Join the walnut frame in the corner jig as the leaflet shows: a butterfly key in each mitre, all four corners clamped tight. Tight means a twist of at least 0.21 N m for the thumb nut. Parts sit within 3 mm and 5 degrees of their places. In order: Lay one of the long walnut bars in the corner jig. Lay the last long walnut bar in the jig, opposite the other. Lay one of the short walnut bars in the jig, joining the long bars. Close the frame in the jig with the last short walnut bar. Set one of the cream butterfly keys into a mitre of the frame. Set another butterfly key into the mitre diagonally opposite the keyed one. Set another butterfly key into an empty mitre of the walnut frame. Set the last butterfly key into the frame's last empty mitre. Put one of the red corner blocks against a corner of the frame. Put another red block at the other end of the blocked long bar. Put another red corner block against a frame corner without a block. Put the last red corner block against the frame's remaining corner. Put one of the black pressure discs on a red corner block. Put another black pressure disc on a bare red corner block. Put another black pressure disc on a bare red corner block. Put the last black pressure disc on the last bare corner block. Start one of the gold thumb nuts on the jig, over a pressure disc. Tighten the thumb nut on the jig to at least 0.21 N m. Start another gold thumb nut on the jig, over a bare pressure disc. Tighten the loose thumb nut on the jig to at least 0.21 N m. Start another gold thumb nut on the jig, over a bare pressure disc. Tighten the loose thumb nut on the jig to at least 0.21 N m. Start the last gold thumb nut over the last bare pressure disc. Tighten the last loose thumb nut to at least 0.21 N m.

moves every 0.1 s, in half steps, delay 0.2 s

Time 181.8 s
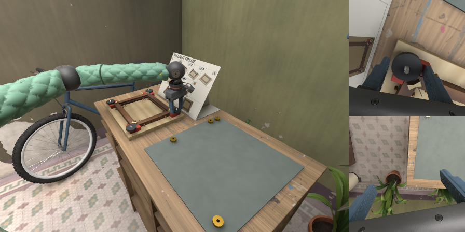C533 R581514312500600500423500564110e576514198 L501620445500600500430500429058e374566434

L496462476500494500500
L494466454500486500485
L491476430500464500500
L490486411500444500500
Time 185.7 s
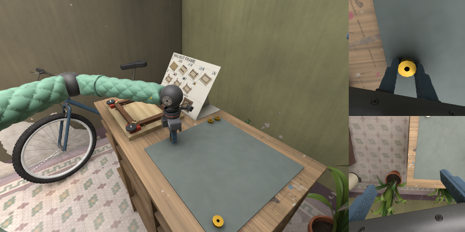C533 R581514312500600500423500564110e576514198 L496626395500600500526500403028e376571433

L456440535500482500500e462480506
L444448545500466500500e447484504
L430466555498446501500e435490503
L425472560500432500500
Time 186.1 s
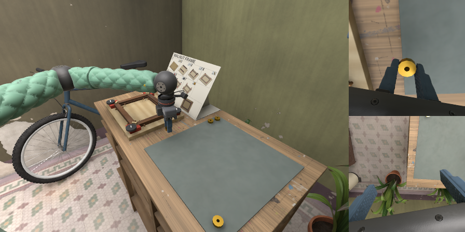C533 R581514312500600500423500564110e576514198 L488614402500600500538500408028e366566435

L421486561500426500500
L422484563500422500500
L421494561500424500500
L419498562501424502500
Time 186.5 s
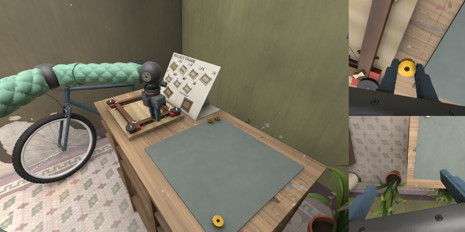C533 R581514312500600500423500564110e576514198 L473610415500600500580500440028e348564435

L420498564501422502500
L420498564500422500500e432496488
L419498562500424500500
L421496561500426500500
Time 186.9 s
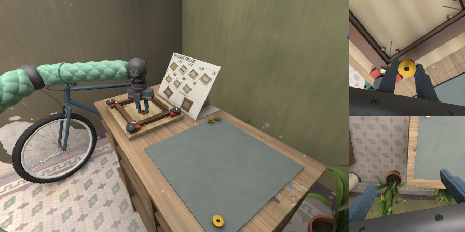C533 R581514312500600500423500564110e576514198 L456610429500600500600500493028e330563433

L420496564500422500500
L422498563500422500500
L423498561500424500500
L421498561501424502500e452496482
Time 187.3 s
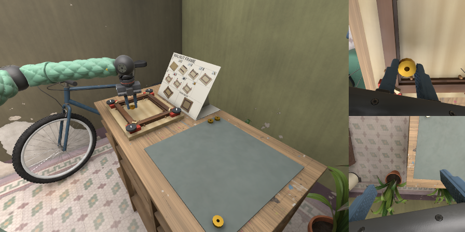C533 R581514312500600500423500564110e576514198 L440610442500600500588500547028e314563428

L421498561501424502500e453492482
L421496561502424499500
L420496564502422499500
L421498561500426500500
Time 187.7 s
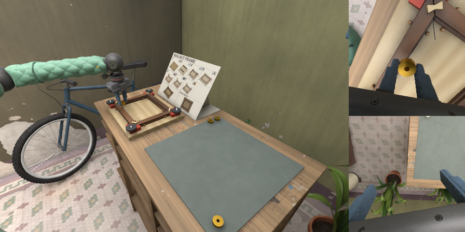C533 R581514312500600500423500564110e576514199 L423610456500600500549500587028e301562423

L422500563500436500500
L421504561501450502500
L440506546501472502500
L462506529
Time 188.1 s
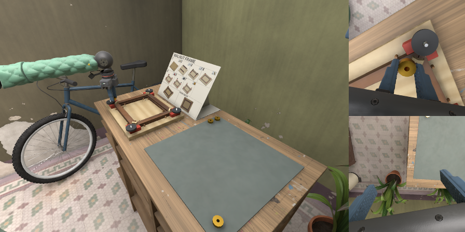C533 R581514312500600500423500564110e576514199 L407611470500600500503500600028e291562418

L482502511
L494498502
hold
hold
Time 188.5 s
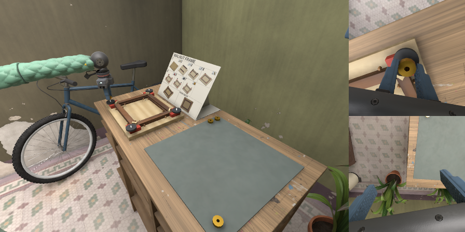C533 R581514312500600500423500564110e576514199 L402612474500600500499500600028e288562417

hold
hold
L503496495
hold
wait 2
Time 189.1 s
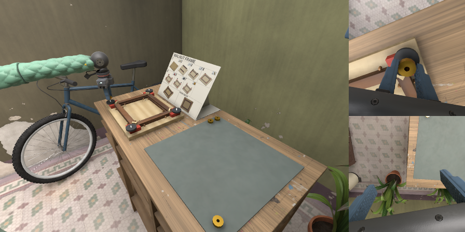C533 R581514312500600500423500564110e576514199 L402612474500600500499500600028e289562417

L499498498
L499500498
L501504498
L501506498
L499508498e510500506
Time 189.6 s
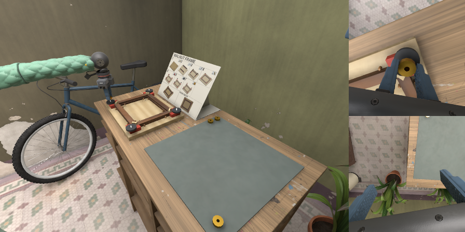C533 R581514312500600500423500564110e576514199 L402613474500600500499500600028e289562417

L499508498e510500506
L499504496e510502506
Le510506506
hold
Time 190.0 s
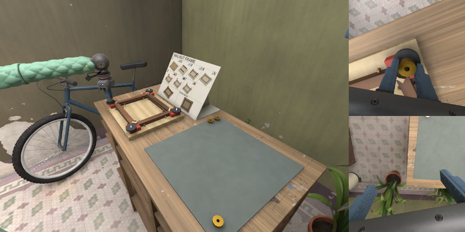C533 R581514312500600500423500564110e576514198 L402615474500600500499500600028e289562417

hold
L499498496500510500500
L499498496500528500500
L501498496500564500500
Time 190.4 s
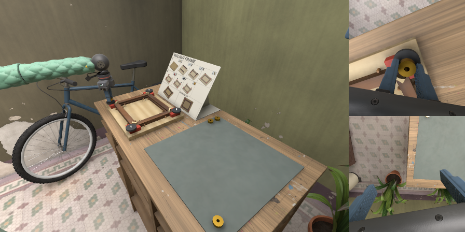C533 R581514312500600500423500564110e576514198 L402615474500600500502500600028e289562417

L501498496500594500500
L501498496500610500500e512500507
L501498496500610500500
L501498496500612500500
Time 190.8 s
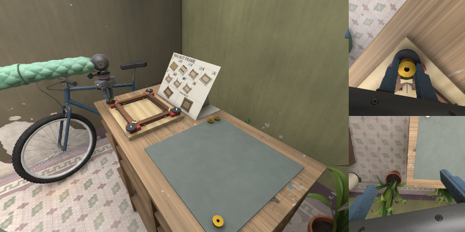C533 R580514312500600500423500564110e576514198 L402615474500600500558500582027e288562417

L499498496500614500500
L499498496500616500500e510498508
L499498496500612500500
L499498496500612500500
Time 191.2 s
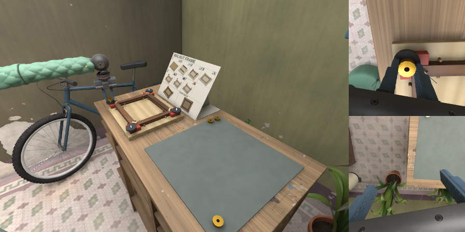C533 R581514312500600500423500564110e576514198 L402615474500600500599500514027e288562417

L499498496500612500500
L499498496500614500500
L499498496500610500500e512498507
L499498496500610500500
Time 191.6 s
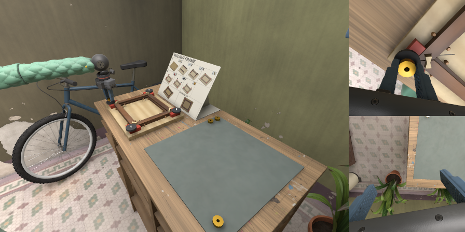C533 R581514312500600500423500564110e576515199 L402615474500600500577500437027e288562417

L499498496500612500500
L499498496500614500500
L499498496500610500500
L499498498500612500500e512500507
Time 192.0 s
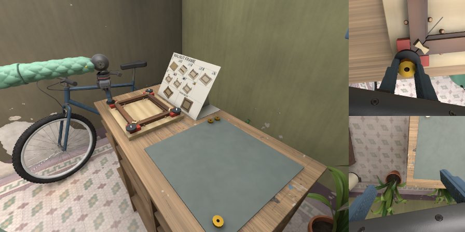C533 R581514312500600500423500564110e576514198 L402615474500600500508500400027e288562417

L499498498500612500500
L499498498500612500500
L499498498500612500500
L499498498502612499500e510498508
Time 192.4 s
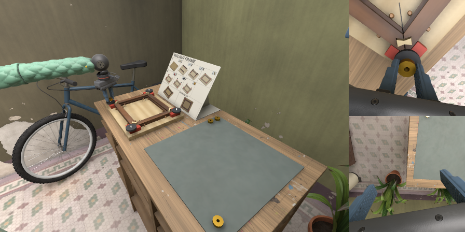C533 R581514312500600500423500564110e576513198 L402615474500600500432500426027e288562417

L499498498502612499500
L499498498500612500500
L499498498500612500500
L501498498500612500500
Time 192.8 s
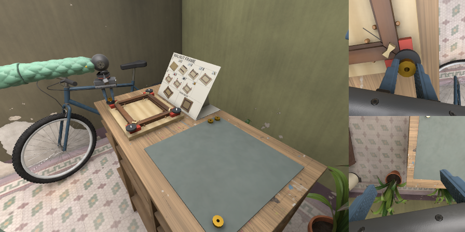C533 R581513312500600500423500564110e576515199 L402616474500600500400500499027e288562417

L501498498500612500515e512500507
L501498498500574500511
L499496498500520500500
L499496496500462500500
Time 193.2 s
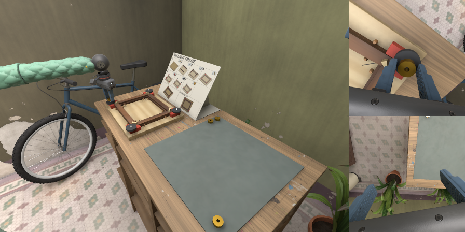C533 R580513312500600500423500564110e576514199 L402616474500600500424500565038e289561417

L499496496500418500500
L499496496500396500500
L499496498500388500500e512502507
L499496498502388499500
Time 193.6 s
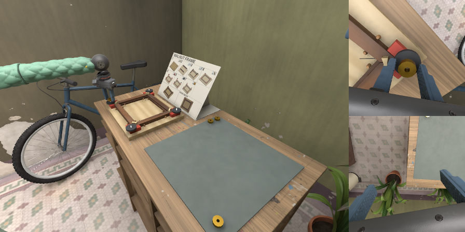C533 R581514312500600500423500564110e576514198 L402616474500600499403500523038e288562417

L499496498502388499500
L499496498500390500500e510498508
L499496498500392500500
L499494498500390500500
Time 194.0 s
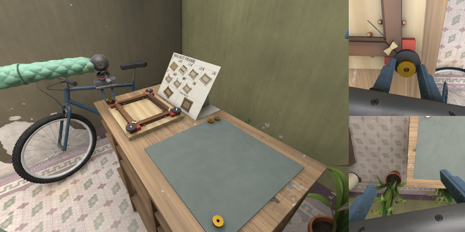C533 R581514312500600500423500564110e576514198 L402616474500600500417500444038e288562417

L501496498500390500500
L501498498500390500500
L499498496500388500500
L499496496500390500500e512498507
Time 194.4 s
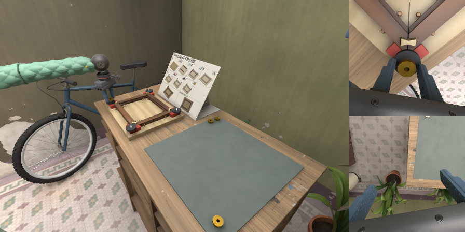C533 R581514312500600500423500564110e576515199 L402616474500600500485500401038e289562417

L499496498500390500500
L499496498500390500500
L499498498500388500500
L499496498500390500500
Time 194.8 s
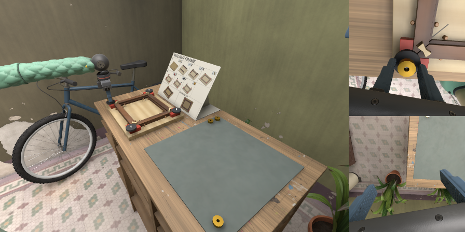C533 R581514312500600500423500564110e576514198 L402616474500600500561500421038e288562417

L499496498500388500500e512502507
L499496496501390502500
L501496496501390502500
L501498498500388500500e512504507
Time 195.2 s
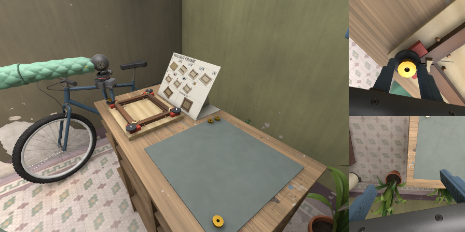C533 R581514312500600500423500564110e576514198 L402616474500600500599500489038e288562417

L499496498500386500500
L498496499500386500500
L499498498500390500500e510498508
L499496498500390500500
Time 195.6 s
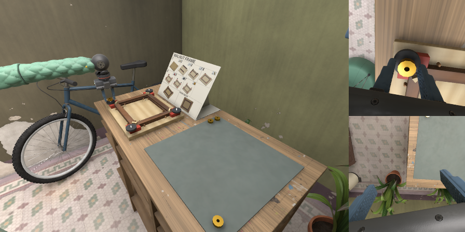C533 R581514312500600500423500564110e576514198 L402616474500600499575500566038e288563417

L499494498500388500500
L501494498500404500462
L501498498500458500500
L499498496500516500500
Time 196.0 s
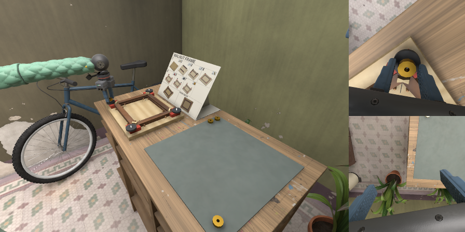C533 R581513312500600500423500564110e576514199 L402616474500600500508500600038e288562417

L499496496500566500500
L499496496501598502500
L499496498500610500500e512500507
L499496498500612500500
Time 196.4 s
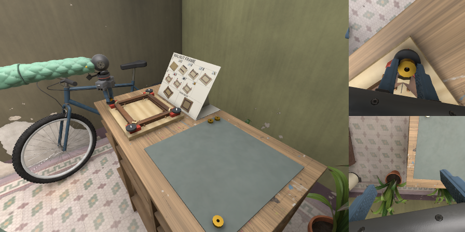C533 R581514312500600500423500564110e576515199 L402616474500600500544500590029e289563417

L499496498502610499500
L499496498502610499500
L499496498500610500500e512500507
L499496498500610500500
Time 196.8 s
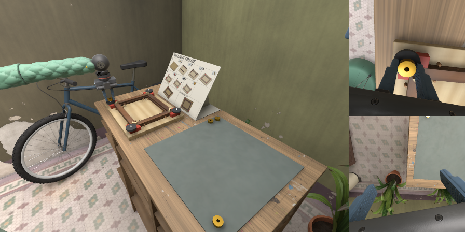C533 R581514312500600500423500564110e576514198 L402616474500600500596500529029e289563417

L499496498500612500500
L499496498500610500500
L499496498500610500500e508496506
L499496498500612500500
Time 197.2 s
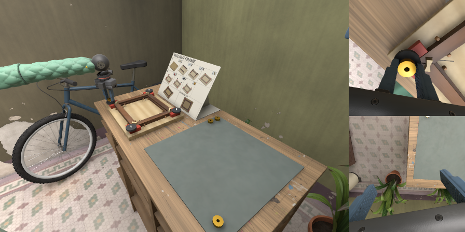C533 R581514312500600500423500564110e576514198 L402616474499600500587500451029e289563417

L499496498500612500500
L501496498499612498500
L501496498499612498500
L501496498500612500500
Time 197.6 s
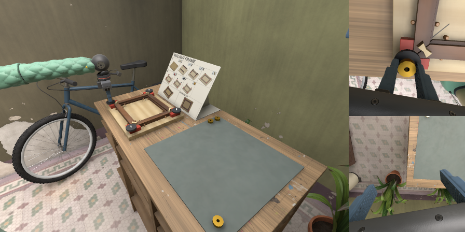C533 R581513312500600500423500564110e576514199 L402616474500600500523500403029e289562417

L501496498500610500500e512500507
L501496498500610500500
L499496496500612500500
L499496496500612500500
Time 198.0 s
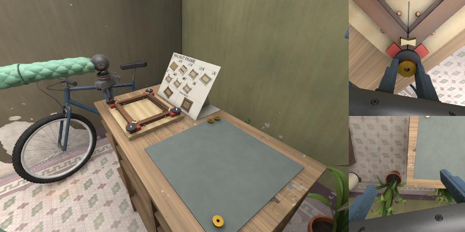C533 R580513312500600500423500564110e576514198 L402616474500600500445500416029e289562417

L499496496500612500500e512500507
L501496496500612500500
L501496496500610500500
L501496496500612500500
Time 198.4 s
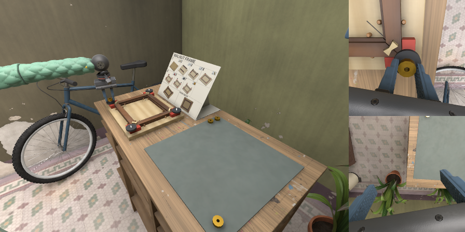C533 R581514312500600500423500564110e576513198 L402616474500600500402500482029e288562417

L501496496500614500500e513496509
L499496496500608500500
L499496496500574500500
hold
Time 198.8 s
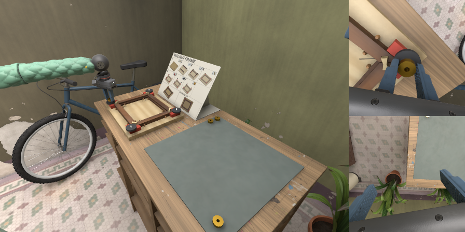C533 R581514312500600500423500564110e576515199 L402616474500600500419500559029e288561417

L499496496500506500500
hold
L499496496500500500514
L499496496498490501509
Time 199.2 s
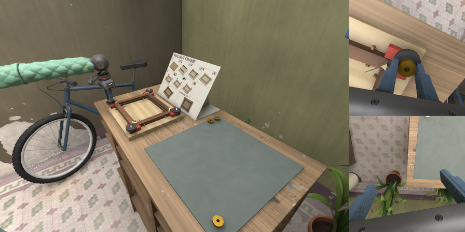C533 R581514312500600500423500564110e576514199 L402616474500600500429500570029e288561417

L499496496498476501500
L499496498500444500500
L499498498500410500500
L501498498500392500500
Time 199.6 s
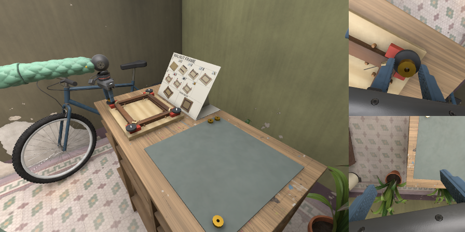C533 R580514312500600500423500564110e576514199 L402616474500600500416500555038e288562417

L501496498500390500500e512500507
L499496498500390500500
L499496498500388500500
L499498496500388500500
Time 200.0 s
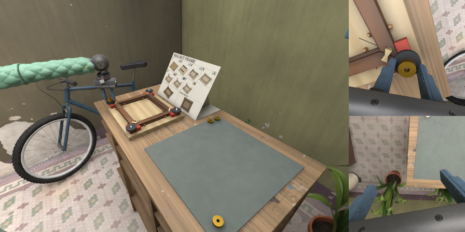C533 R581513313500600500423500564110e576514198 L402616474500600500402500478038e288562417

L499496498500388500500e512502507
L499496498500388500500
L499496498500388500500
L499496498500386500500
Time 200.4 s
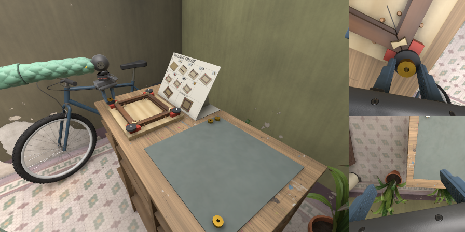C533 R581514312500600500423500564110e576513198 L402616474500600500449500414038e288562417

L499496498501390502500e513498509
L501496498501390502500
L501494498500388500500
L499496496500390500500
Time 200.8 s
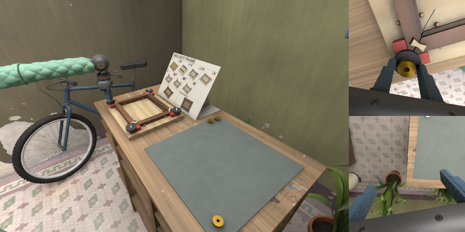C533 R581514312500600500423500564110e576515199 L402616474500600500528500404038e289562417

L497498497500388500500
L499496498500386500500e512500507
L499496498500388500500
L501496498501390502500
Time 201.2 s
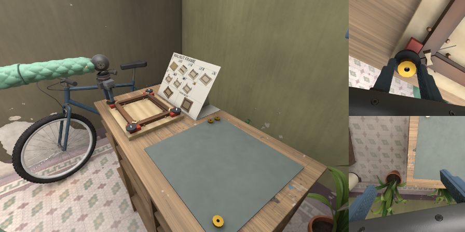C533 R581514312500600500423500564110e576514199 L402616474500600499590500456038e288562417

L499498496501390502500
L501496498502390499500
L499496498502388499500e512500507
L499496498500388500500
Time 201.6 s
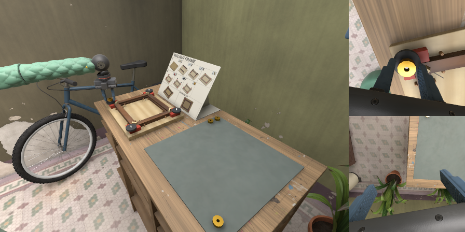C533 R581514312500600500423500564110e576514198 L402616474500600500594500534038e288563417

L499496498500388500500
L499498496500390500500
L499496498500390500500e512502507
L499496498500414500462
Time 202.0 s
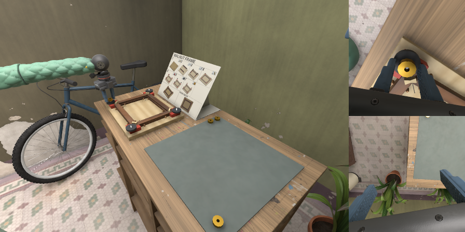C533 R581514312500600500423500564110e576514198 L402616474500600500540500592038e288563417

L499496498500470500500
L499498496500526500500
L501496498500574500500
L501496498500600500500
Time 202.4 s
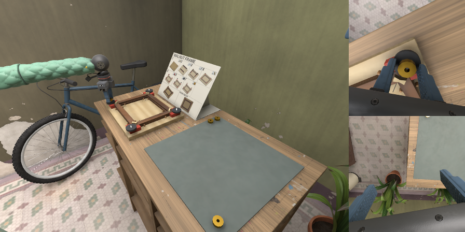C533 R581514312500600500423500564110e576514198 L402616474500600500514500599038e288563417

L499496498500612500500e510496508
L499496498500610500500
L499496498500610500500
L499496498500610500500
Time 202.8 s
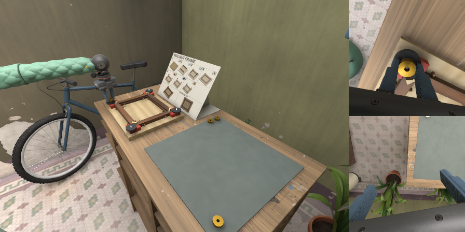C533 R581514312500600500423500564110e576515199 L402616474500600500579501562027e289562417

L499496498500614500500
L499496498500612500500e510500506
L499496498500612500500
L499496498500612500500
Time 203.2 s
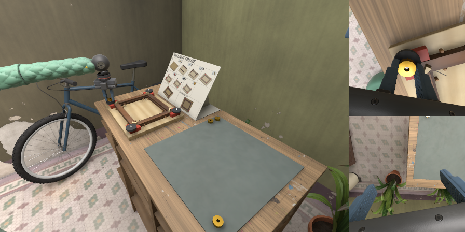C533 R581514312500600500423500564110e576514199 L402616474499600500599501485027e289562417

L499496498500612500500
L499496498499612498500e512500507
L501496498499610498500
L501496498500612500500
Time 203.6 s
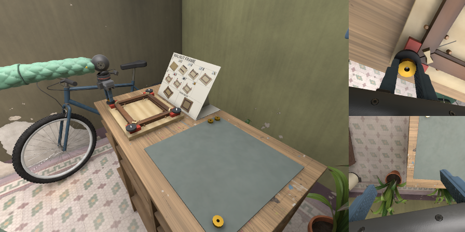C533 R581514312500600500423500564110e576514198 L402616474500600500557500418027e288562417

L501496498500612500500
L501496498500610500500e510496508
L501496498500612500500
L501496498500612500500
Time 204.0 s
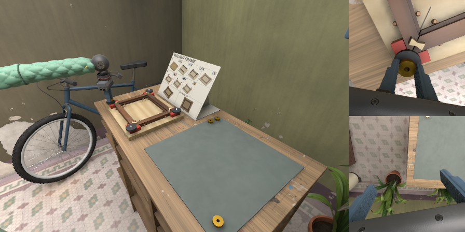C533 R580514312500600500423500564110e576514199 L402616474500600500479500402027e288562417

L501496496500610500500
L501496496500610500500
L501496496500612500500
L501496496500610500500e512498507
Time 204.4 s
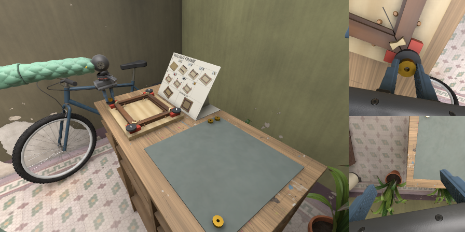C533 R581514312500600500423500564110e576515199 L402616474500600500414500449027e288562417

L501496496500612500500
L501496496500612500500
L501496496500612500500
L499496496500602500515
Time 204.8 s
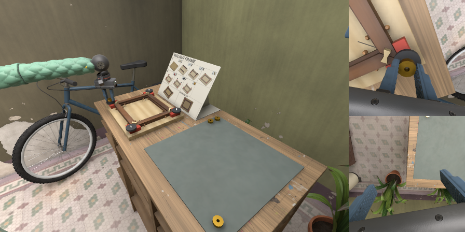C533 R580514312500600500423500564110e576514198 L402616474500600500404500528027e288562417

L499496496500554500511
L499496496500496500500
L499496496500442500500e515498508
L499496498500408500500
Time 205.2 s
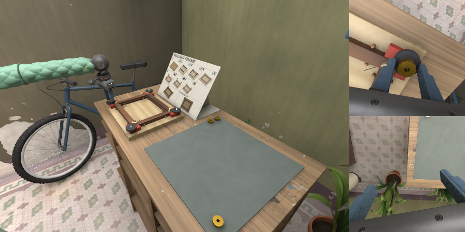C533 R581514312500600500423500564110e576514198 L402616474500600500422500562040e288562417

L501496498500392500500
L501498498500388500500
L499498498500386500500e510498508
L499498498500388500500
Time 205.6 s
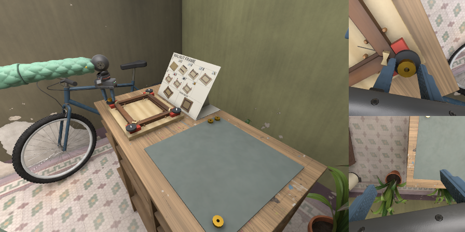C533 R581514312500600500423500564110e576514198 L402616474500600500400500494038e288562417

L499494498500390500500
L499494496500388500500
L499498496500386500500
L499496498500390500500
